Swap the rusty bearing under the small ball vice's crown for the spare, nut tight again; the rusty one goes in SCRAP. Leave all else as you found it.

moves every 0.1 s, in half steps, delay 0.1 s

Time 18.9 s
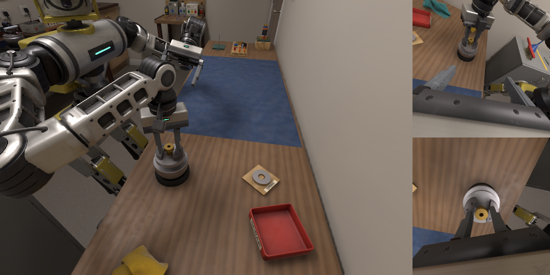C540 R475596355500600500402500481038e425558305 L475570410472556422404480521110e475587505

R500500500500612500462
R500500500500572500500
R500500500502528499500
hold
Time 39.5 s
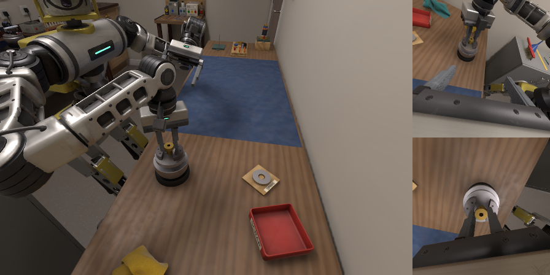C540 R475595355500600500415500448027e425558305 L475570410472556422404480521110e475587505

R500498500499378498500
R500498500499380498500
R502498499500380500500
R502498499500378500500
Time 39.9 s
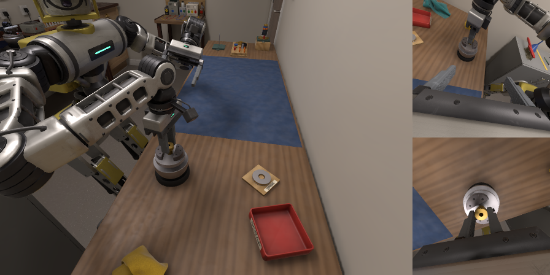C540 R475595355500600500487500401027e426558305 L475570410472556422404480521110e475587505

R500496500499378498500
R500496500499378498500e499494498
R500496500500378500500
R500496500500380500500
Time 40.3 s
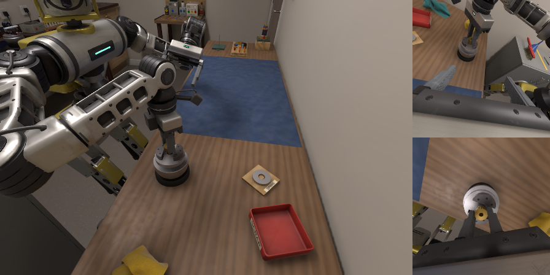C540 R475595355500600500561500420027e426558305 L476570410472556422404480521110e475587505

R501496502500380500500
R501496502500378500500
R500496500502378499500
R500496500502378499500
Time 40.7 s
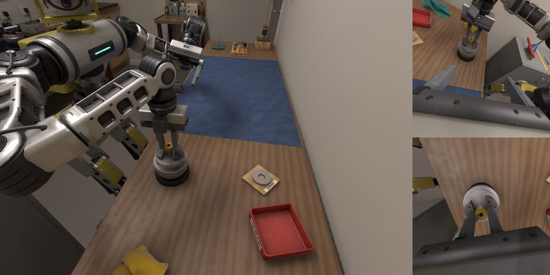C540 R475595355500600500600500508027e426557305 L475570410472556422404480521110e475587505

R500496500500380500500e499494498
R500496500499380498500
R500494500502378499500
R500494500500378500500
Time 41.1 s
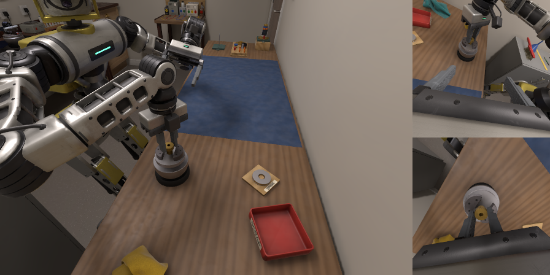C540 R475595355500600500557500582027e425557305 L476570410472556422404480521110e475587505

R500494500499378498500
R500494500499378498500
R500494500500380500500
R500500500500388500500
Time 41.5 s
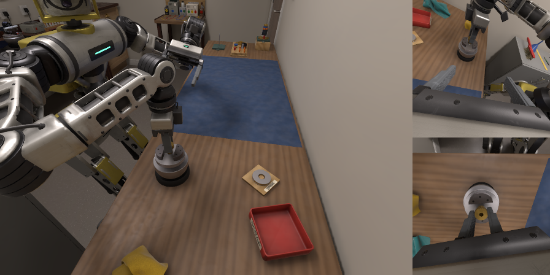C540 R475594355501600500482500598027e425557305 L475570410472556422404480521110e475587505

R500500500500428500500
R500500500500472500500
hold
hold
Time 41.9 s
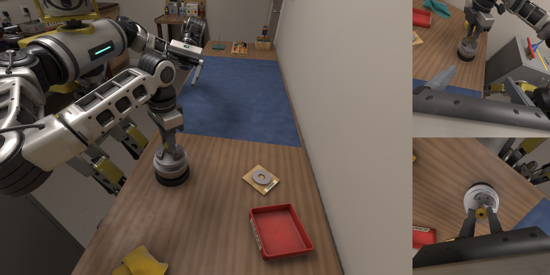C540 R475594355500600500443500582027e426557305 L475570410472556422404480521110e475587505

R500480500e502476499
R500460500500502500500e504456500
R504450495500510500500e501458497
R507454489500522500500e501464502
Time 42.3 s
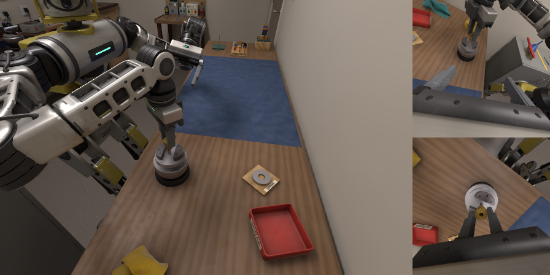C540 R475589355500600500444500583027e426552305 L475570410472556422404480521110e476587505

R515470479500540500500e497468499
R521490469500554500500e493482497
R525506464500564500500e493496497
R527518463500566500500
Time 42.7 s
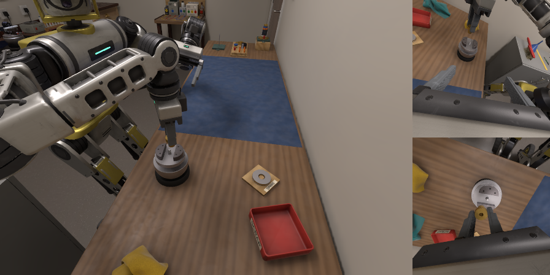C540 R480585349500600500479500598027e425546304 L475570410472556422404480521110e475587505

R527524463500568500500
R527524463500568500500
R527524463500568500500
R527524463500568500500
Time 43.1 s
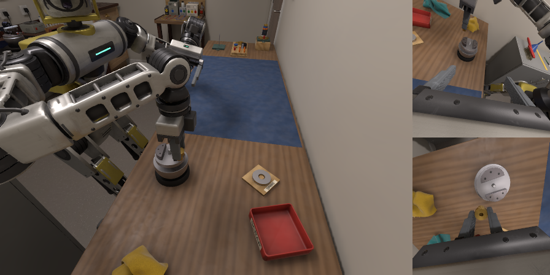C540 R485590341500600500529500596027e425549304 L475570410472556422404480521110e476587505

R526524461499568498500
R527524463499568498500 L500502496
R527524463500568500500 L501508474505496497500
R527524463500566500500 L500514446510492494500
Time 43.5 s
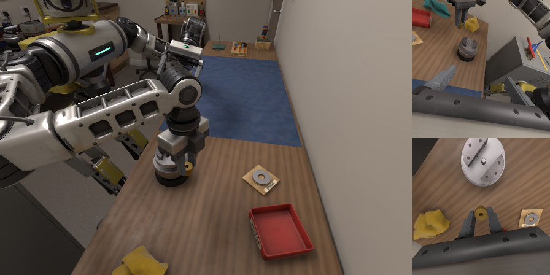C540 R490594334500600500567500574027e425550304 L475571409472557422404480520110e476587505

R526524461500566500500 L500522414518488491500
R527524463500568500500 L500528391523484488500
R527524463500568500500 L501532378525480487500
R527524463497568499500 L500532376527480486500
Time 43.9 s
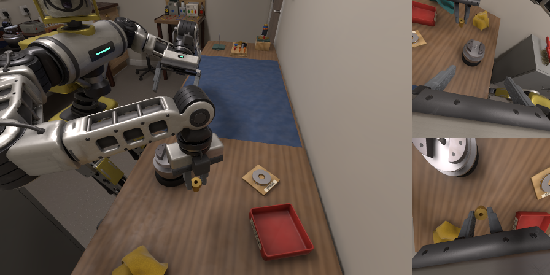C540 R496600325500600500595500532027e427552305 L475576390484569429401485509110e483583489

R527526463499568498500e514500508 L501534378527480486500
R526528466500566500500e516504511 L501534381524480486500
R524532467500560500500e516510511 L501538392522482487500e483464379
R520542472500552500500 L499540409519486489500
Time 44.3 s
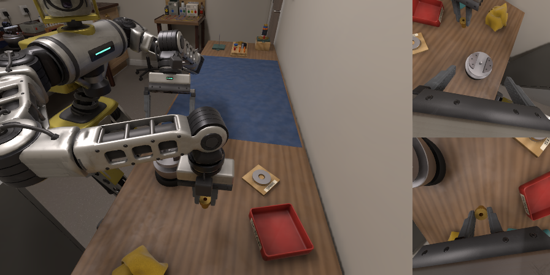C540 R502607317499600500598501478027e431554308 L475584361502583444400496491110e485572455

R514550480499536498500 L500540442512490493500
R507554489499520498500 L502534473
R502544496500510500500 L502522492502498499500
R502528499
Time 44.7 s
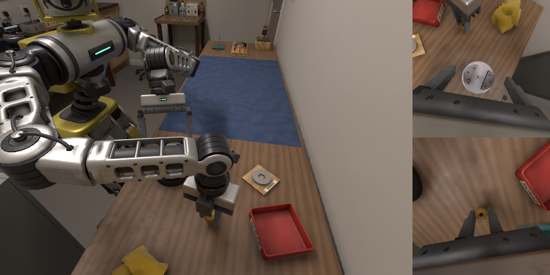C540 R504616314500600500592500461027e432557309 L475591353507586449401500487110e483571447

R500512500
hold
hold
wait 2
L500516500
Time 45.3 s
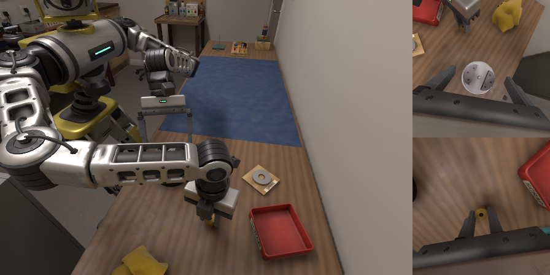C540 R504619314500600500592500460027e432559310 L475591353507586449401501486110e482571447

L501534502498500501500
L501546502
L500550500
L500542500501500502500
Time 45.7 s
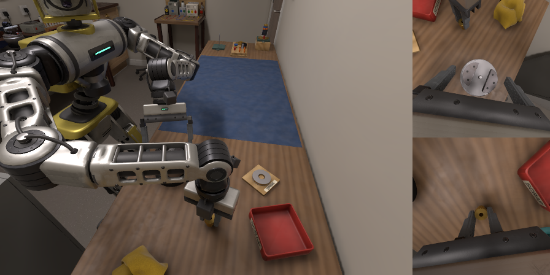C540 R504619314500600500592500460027e432559310 L475599353507586449401500487110e482575449

L501530502
L500514500
hold
hold
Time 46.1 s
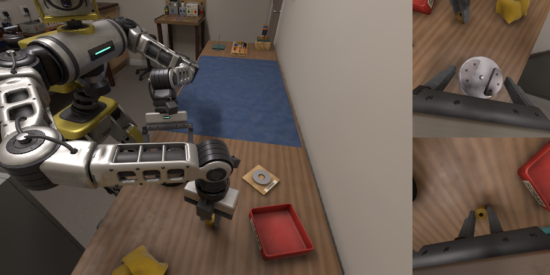C540 R504619314500600500592500460027e432559310 L475604353506586449401499486110e481578450

L500500500500500500460
L500500500500500500460
L500500500500500500460
L500500500500500500490
L500500500500500500490
L500500500500500500490
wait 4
R500502500500500500517
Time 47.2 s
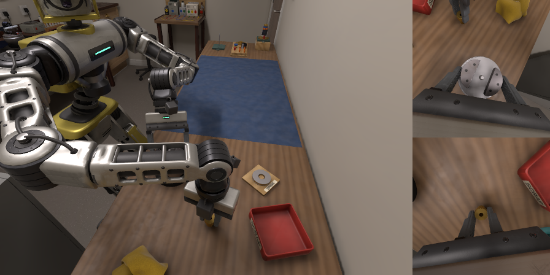C540 R504619314500600500592500460027e432559310 L475604353506586449401499486086e481578450

hold
hold
hold
L500490500
L500472500
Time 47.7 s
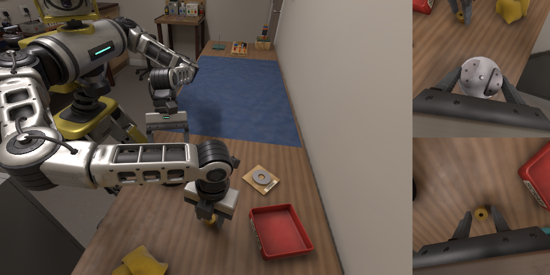C540 R504619314500600500592500460044e432559310 L475604354506586450401499486086e481578450

R500486500 L499450498
R500466500 L499438498
R493444511502504496504 L501432509
R482428527508512493500 L503430524
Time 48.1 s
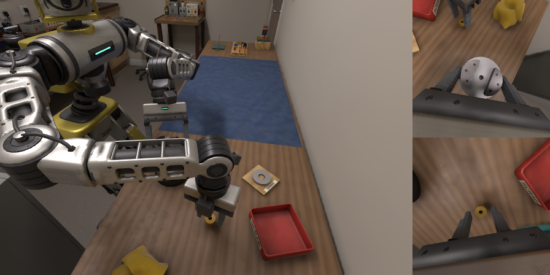C540 R504613314501600501591500459048e431557309 L475593354506586450401499487086e483572448

R465420551515524486507 L503440552497498499500e516488530
R451426574522536478500 L506458583499496498500
R440436590527542475508 L506478604500496500500
R435444597530546473500 L509490611500496500500
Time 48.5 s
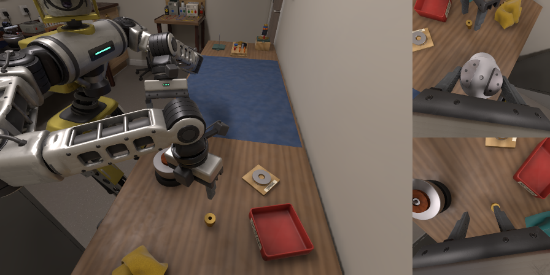C540 R494597329517598512579494439063e417554300 L477584369508586449401500484086e487571459

R435450597530548473508 L509500616500496500500
R435456597532548472500 L507506617500494500500
R440470590528544474505 L508506610
R450494572524536478500 L507504596500496500500
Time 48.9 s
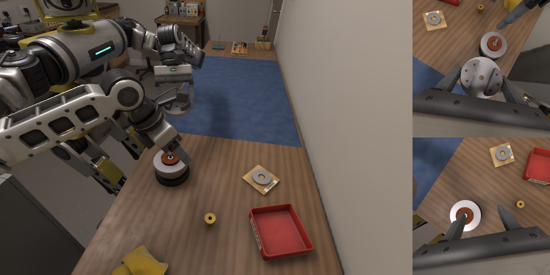C540 R481588348543588521552495415076e400553296 L478585393510586449402500481086e487575482

R466516548518524487500 L506502576
R480530526510512494500 L504502554500498500500
R493528511 L502500531
L501498513
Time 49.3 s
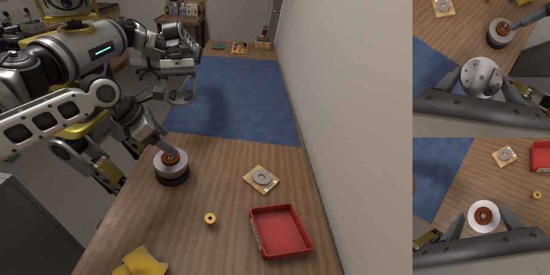C540 R476592355551583523541499409076e395554295 L480586405510586450402500480086e485576493

R500504500
hold
hold
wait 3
R500528500502500499500
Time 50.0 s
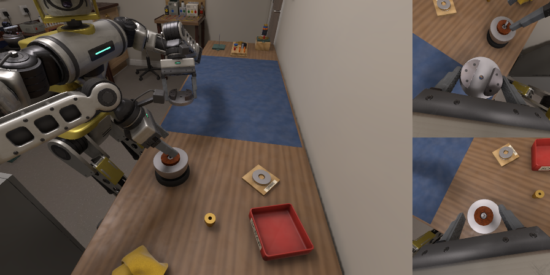C540 R476593355551583523542500409076e394555295 L480586406510586450402500480086e485576495

R500554500
R497560499
R497548499
R497528499
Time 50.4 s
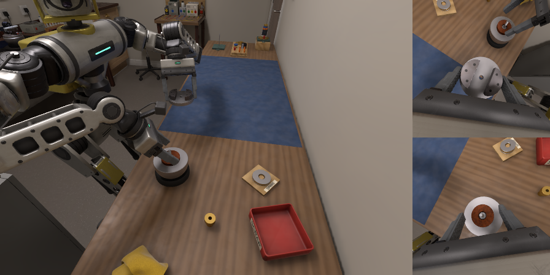C540 R476603355551583524542500409076e393558295 L480586406510586450402500480086e485576494

R500508500
R500500500
R500500500500500500460
R500500500500500500460
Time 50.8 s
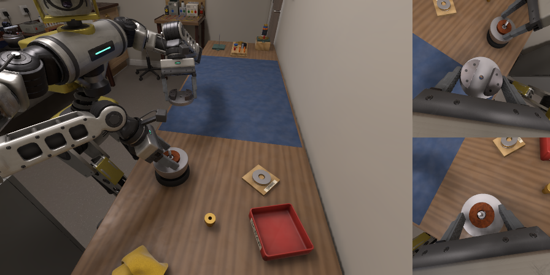C540 R476605355551582524542500409075e393558295 L480586406510586450402500480086e485576494

R500500500500500500460
R500498500500500500490
R500498500500500500490
R500500500500500500490
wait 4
R498478501
